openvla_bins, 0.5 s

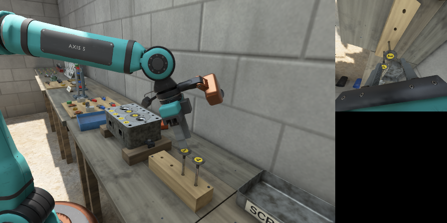R 50 80 526, 33 91 24, 25 -33 91, 52. Camera 1233, 3 -94 -35

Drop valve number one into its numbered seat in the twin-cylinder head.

128 148 136 128 128 128 120
